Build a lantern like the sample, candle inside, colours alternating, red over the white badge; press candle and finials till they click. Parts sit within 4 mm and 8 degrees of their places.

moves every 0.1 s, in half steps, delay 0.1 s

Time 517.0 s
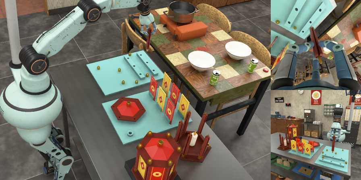C543 R544764669526596509575474561018t500485646i516508646m483509646e457700614

R529454412498550502500
R529454412500550502500
R529454412500550500500
R528454414498548500500
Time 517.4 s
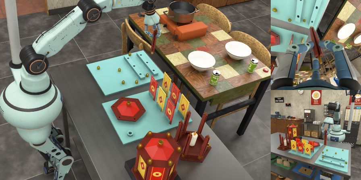C543 R551754649526596499592475529018t500485646i515509646m483509646e458695607

R528454414498546500500
R526458417498538500500
R525460421498530500500
R520468439500522500500
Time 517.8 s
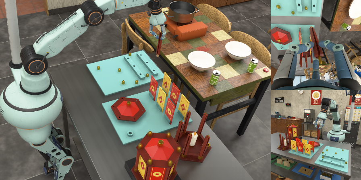C543 R557744630525596490597475499018t500485646i515509646m483509646e462696601

R514480458500514500500
R506490481
R501496494
hold
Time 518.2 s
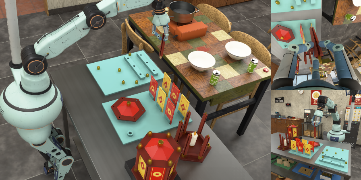C543 R559740622524596488596475490018t500485646i515509646m483509646e465699598

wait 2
B500499500
Rt500508497m515494493 B500497500
B500494500
B500491500
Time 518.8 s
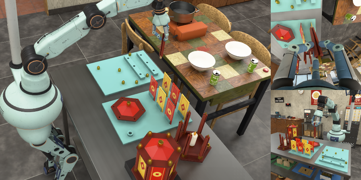C543 R560740621524596488596475490018t500485646i515509646m483510646e466699596

B500489501
B500487501
B500485501
B500482500
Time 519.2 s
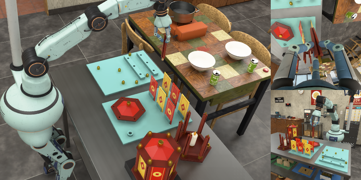C543 R562740617524596488596475491018t500486646i515509646m483510646e467699593

B500480500
B500478501
B500476501
B500474501
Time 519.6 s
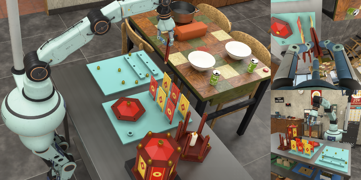C543 R566740609524596488596475491018t500486646i515509646m483510646e471699586

B500472501
Rt500508496i485495492 B500470501
B500469501
B500467501
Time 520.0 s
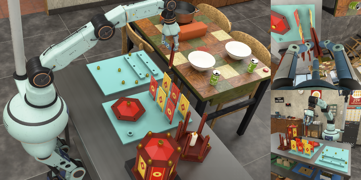C543 R572740597524596488596475491018t500486646i515509646m483510646e479699572

B500466501
B500465501
B500465501
B501463502
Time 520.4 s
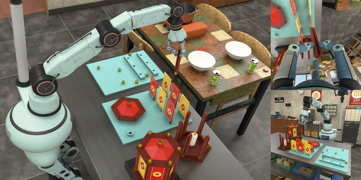C543 R579740585524596488596475491018t500486646i515509646m483510646e484699562

B501462502
B500461501
B500461501
B500460501
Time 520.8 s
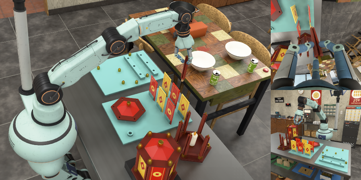C543 R586740571524596488596475492018t500486646i515509646m483510646e492699548

B500461501
B500460502
B500460502
B500461501
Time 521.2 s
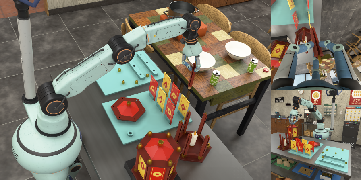C543 R594740557524596489596475492018t500486646i515509646m483510646e500699532

B500461501
B500462502
B500463502
B500463501
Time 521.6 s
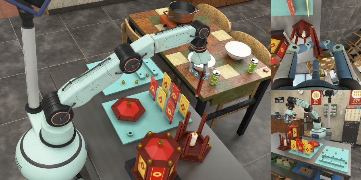C543 R602740543524596489596475493018t500486646i515509646m483510646e508699518

B500464501
B500466501
R500500502 B500467501
B500469501
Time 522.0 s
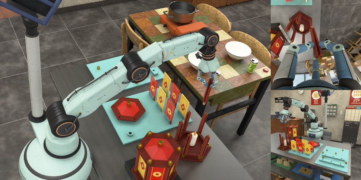C543 R610740529525596489596475493018t500486646i515509646m483510646e515699504

B500470501
Rm516495492 B500472501
B500474501
B500476501
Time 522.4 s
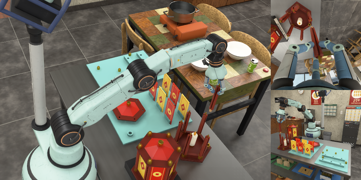C543 R616740518525596489596475493018t500486646i515509646m484510646e522699493

B501478501
B501480501
B500482500
B500484500
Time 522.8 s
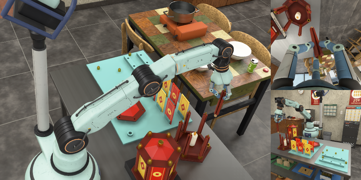C543 R621740511525596489597475494018t500486646i516509646m484510646e527699484

B500486501
B500488501
B500491500
B500494500
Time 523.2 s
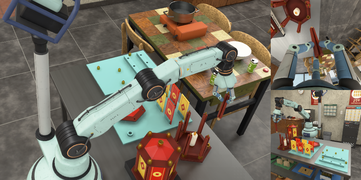C543 R623740506525596489597475494018t500486646i516509646m484510646e530699479

B500496500
hold
Rt500506497m515493493
hold
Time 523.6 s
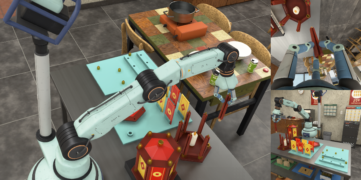C543 R624740504525596489597475494018t500486646i516509646m484510646e531699477

hold
hold
hold
R500514500
R498534500
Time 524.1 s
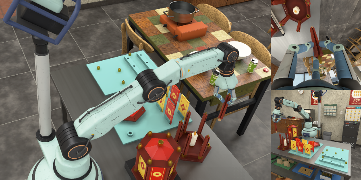C543 R624740505525596489597475494018t500486646i515509646m484510646e531699477

R498554500
R498572500
R500584500
R500590500500502500500
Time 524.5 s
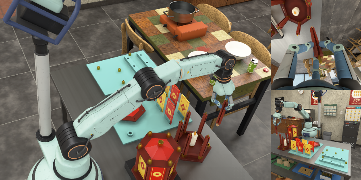C543 R624752504524596489597475494018t500486646i515509646m484510646e529695476

R498592498
R498592498
R498586500
R498578500
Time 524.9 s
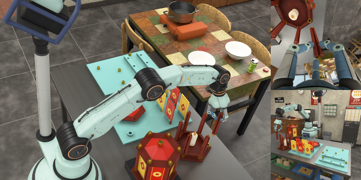C543 R623772504524596488597475493018t500486646i515509646m484510646e529697477

R498562500
R500540500
R500520500
hold
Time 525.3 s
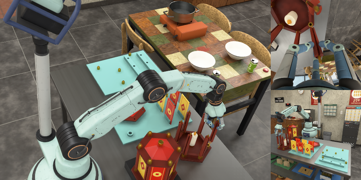C543 R623786504524596489597475493018t500486646i515509646m484510646e531700478

hold
R500500500
hold
R496504501
R491508504
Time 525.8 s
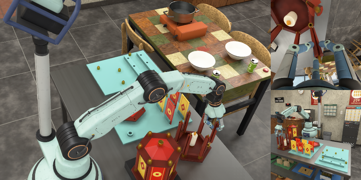C543 R623787504524596489597475493018t500486646i515509646m484510646e532700478

R490512506
R493512503
R498512500
R502512500
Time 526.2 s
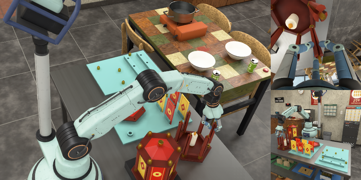C543 R621789505524596489596475493018t500486646i515509646m484510646e531700478

R502516500
R502518500
R502518498502500502500
R502518498
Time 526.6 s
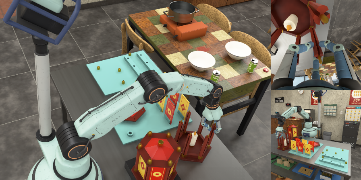C543 R622794505524597489597476493018t500486646i515509646m484510646e532702478

R502516498
R500508500
hold
hold
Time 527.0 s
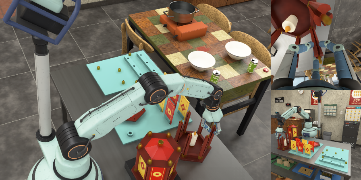C543 R622795505523597489597476493018t500486646i515509646m484510646e533703478

hold
R500502500t500503499i492498497m508497497
R500500500t500500501i499500500m501500500
Rt500498500i502501500m498501500
Rt500496500i503502500m497502500
Rt500492500i504502500m496502500
Rt500493500i504502500m496502500
Ri502501500m499500500
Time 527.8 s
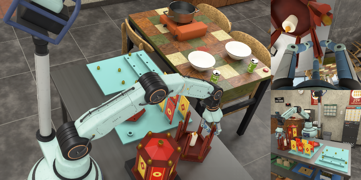C543 R622795505523597489597476493026t500481646i519511646m480512646e533703478

R500496500t500498500
R500482500i501500500
R500460500t500499500
R500434500
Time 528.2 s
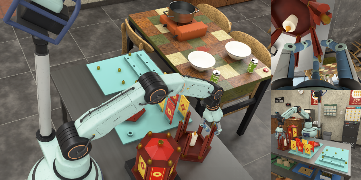C543 R622794505523597489597476493032t500476646i521512646m479512646e533702478

R498412502m499500500
R495400503
R490408508500498502500
R476430523501494504500
